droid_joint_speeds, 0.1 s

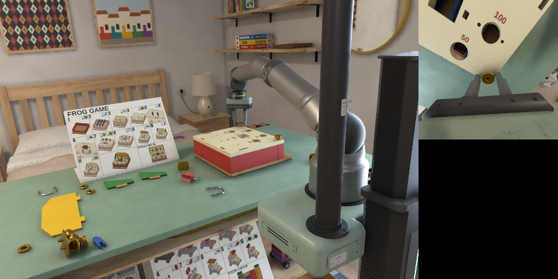R joints 14 66 6 36 -5 79 -140, 746 -149 118, 0 0 -100, 77 64 0, 36. Torso joints 503. Base. Camera -510 645 502, 86 -43 -29, -46 -88 -7

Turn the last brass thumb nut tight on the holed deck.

[-0.01, 0.09, 0.00, -0.17, -0.02, 0.10, -0.10, 0.67, 0.000, 0.000, 0.000, 0.00]
